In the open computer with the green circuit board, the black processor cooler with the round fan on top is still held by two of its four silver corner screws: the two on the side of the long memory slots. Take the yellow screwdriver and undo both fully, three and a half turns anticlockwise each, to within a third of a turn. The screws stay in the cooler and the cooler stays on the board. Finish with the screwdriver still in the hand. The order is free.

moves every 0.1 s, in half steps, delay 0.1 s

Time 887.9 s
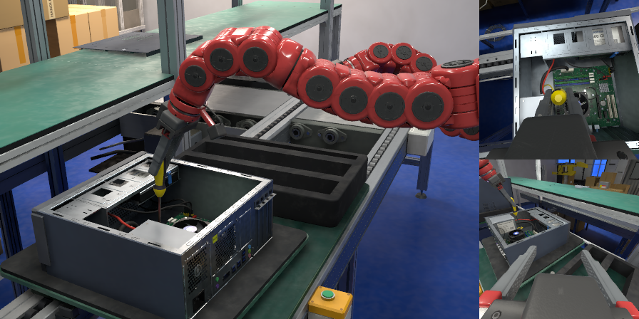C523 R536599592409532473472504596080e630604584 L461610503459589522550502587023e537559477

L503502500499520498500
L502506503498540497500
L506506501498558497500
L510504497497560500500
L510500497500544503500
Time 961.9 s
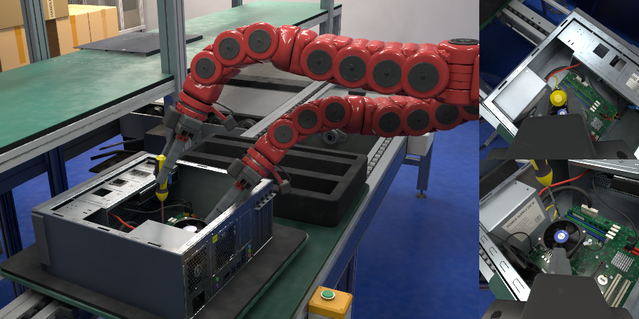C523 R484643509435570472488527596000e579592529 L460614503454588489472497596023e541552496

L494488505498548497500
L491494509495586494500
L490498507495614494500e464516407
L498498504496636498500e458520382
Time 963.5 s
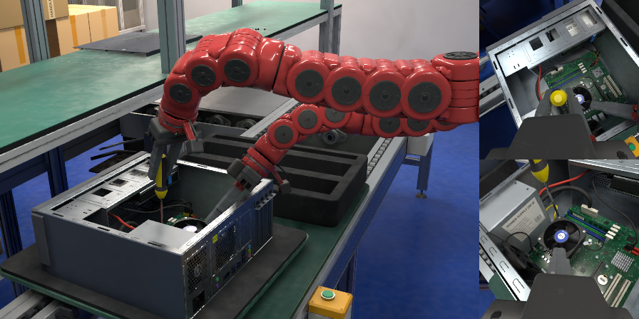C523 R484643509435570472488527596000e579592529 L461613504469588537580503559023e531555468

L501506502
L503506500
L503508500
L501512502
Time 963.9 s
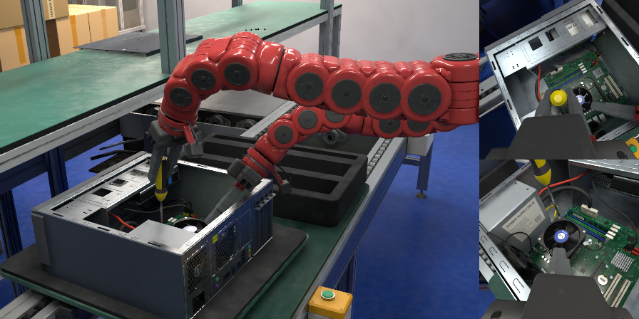C523 R484643509435570472488527596000e579592529 L461614504469587537580503559023e531555468

L501516502500498500500
L498516501500488500500
L495516504500476497500
L492516503501456494500
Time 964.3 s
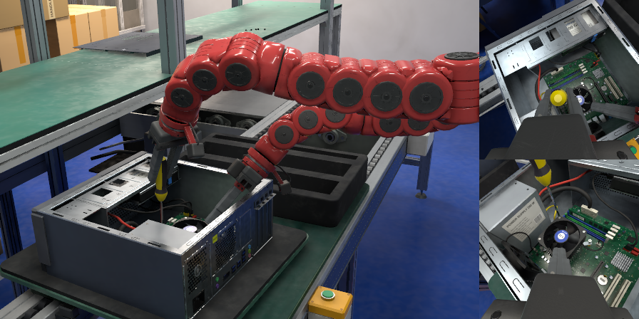C523 R484643509434570472488526596000e579592529 L461614504468587536578503563023e531556469

L490516503500442493500
L490516503500430493500
L491516501501426494500
L494516499502424496500
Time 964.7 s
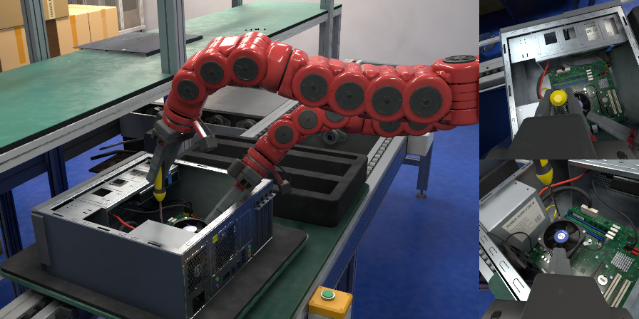C523 R484643509434570472488527596000e579592529 L459614504460589524552501585023e534558477

L496516498502424499500
L500516497503424500500e523486572
L502516496503424500500e518472569
L506516495504424502500e517470564
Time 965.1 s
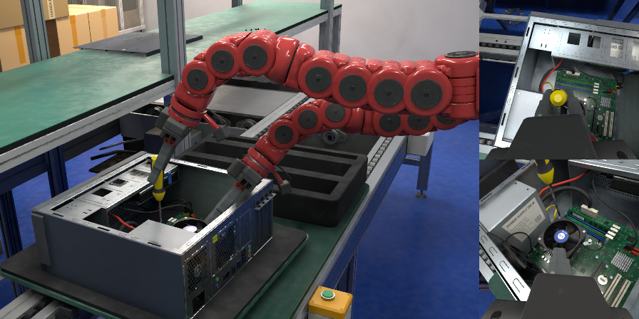C523 R484643509434570472488527596000e579591529 L459614504454588507514500599023e538556487

L511516495504426502500e511468556
L512516493504436502500e505478541
L511514495504448502500
L508510494506468501500
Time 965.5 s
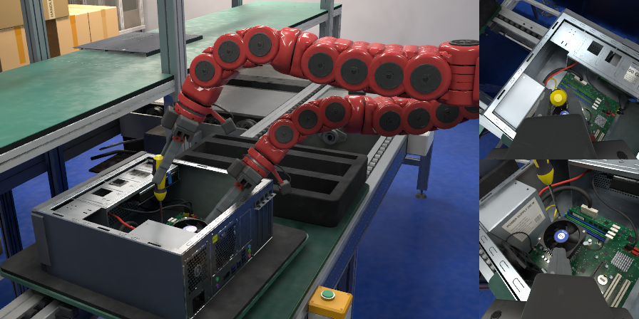C523 R484643509434570472488527596000e579592529 L460614503452587490478498597023e540553495

L506504495503482500500
L506496498
L504488499500500500500
L501488502499516498500
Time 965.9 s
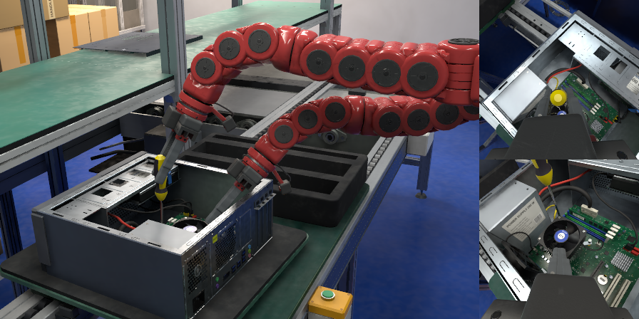C523 R484643509435570472488527596000e579592529 L460614503452587488471497596023e541553497

L495488504498538497500
L492494506496566495500
L490498507496590495500
L494498505498606497500
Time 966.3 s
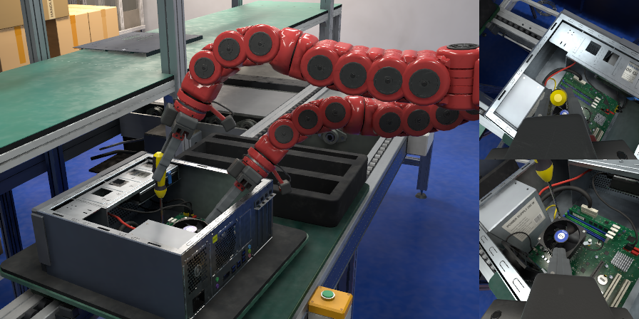C523 R484643509435570472488527596000e579592529 L459613504453588500499500600023e540556491

L499496506499614498500
L506496505500616503500
L512498503502614506500
L517498500501600509500
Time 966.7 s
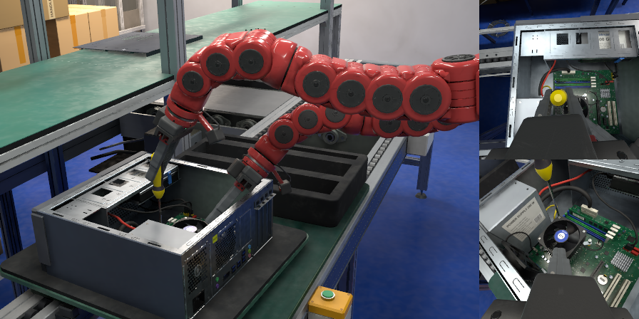C523 R484643509435570472488527596000e579592529 L459613504461588526557501582023e534558475

L519496499501580509500
L516496501502550506500
hold
R501506502
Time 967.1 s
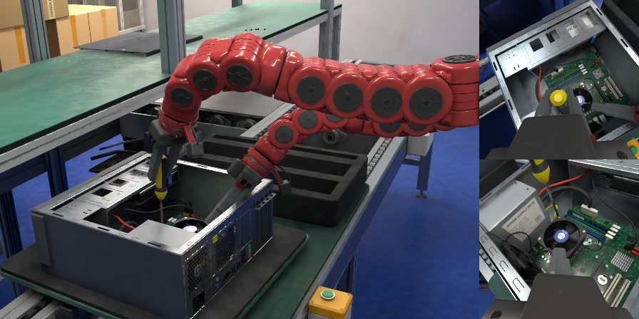C523 R484643509435570472488527596000e579592529 L461613504469586540582503557023e531556467

L503496500500502500500
hold
hold
hold
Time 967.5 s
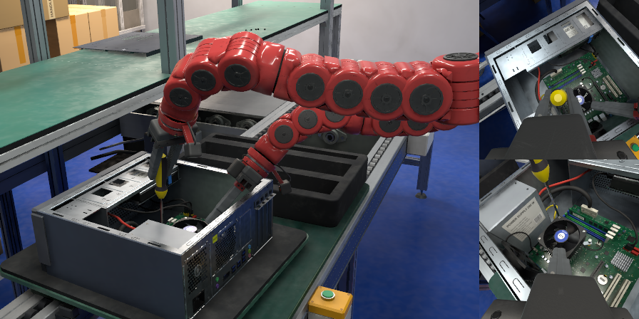C523 R484643509435570472488527596000e579592529 L461613504470586540583503556023e531555466

L503498500
R502506499
L504498502
hold
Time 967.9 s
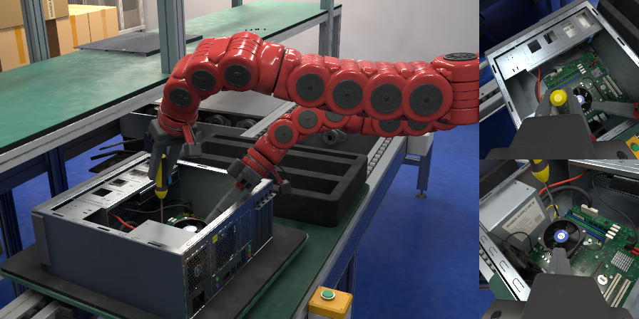C523 R484643509435570472488527596000e579592529 L461613504469587540583503556023e531555466

hold
hold
hold
hold
L503500500
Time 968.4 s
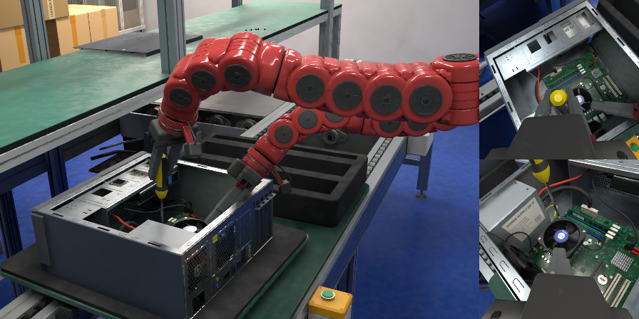C523 R484643509435570472488527596000e579592529 L461613504470587540583503556023e531555466

L503500500501500502500
L501504502
L501504502
L501506502
L501508502
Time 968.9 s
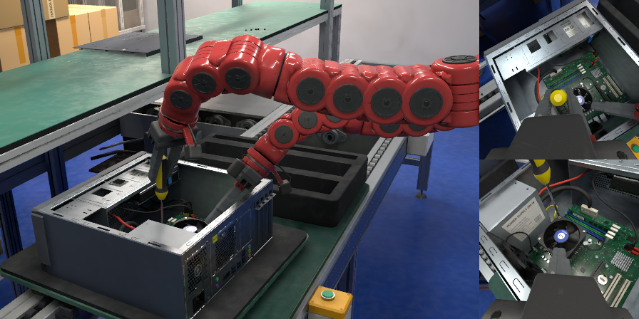C523 R484643509435570472488527596000e579592529 L461614505469586540583503556023e531557466

L501512502
L500514500500498500500
L497516500502488499500
L494516502500474497500
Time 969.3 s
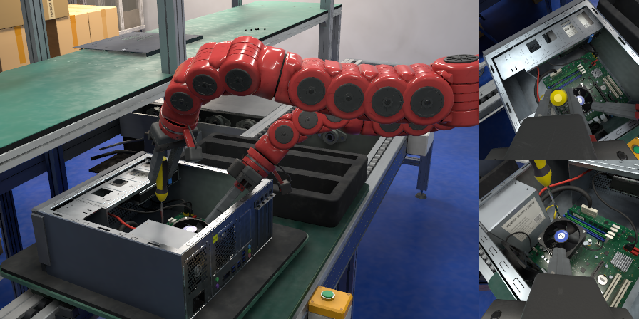C523 R484643509434570472488526596000e579592529 L461615505469586540582503557023e531557466

L490516503501454494500
L488516504500438493500
R501506502 L488516501500426493500
L491516501499422496500
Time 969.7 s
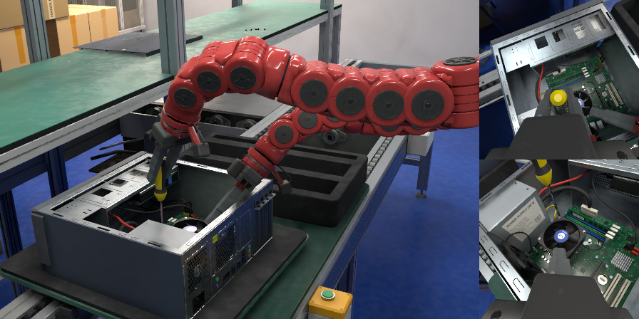C523 R484643509434570472488526596000e579591529 L460615505463587532566501575023e534560473

L494512499499420496500
R506508501500500497500 L496512498500420497500
L499512496502418499500
L504512495503418500500e521486569
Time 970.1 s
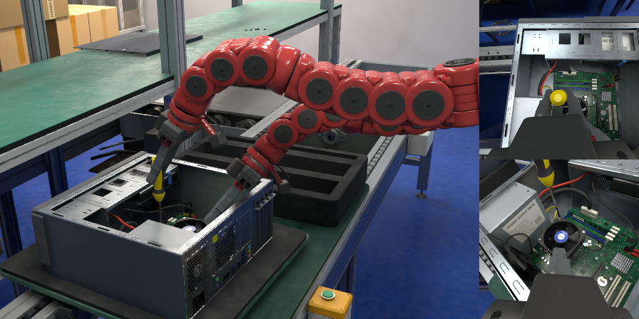C523 R484643509434570472488526596000e579591529 L458615504454588514529500596023e538560484

R506510501 L508512494502420503500e519480570
L511512495504422505500
L512512493506432505500
L514512495505446504500
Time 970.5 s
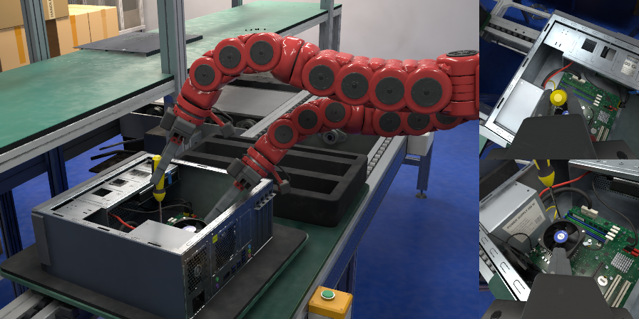C523 R484643509434570472488526596000e579592529 L459615503450586494486499599023e541557495

L509508496505466504500
L506502498
R502506499 L503496498
L502488499503500500500
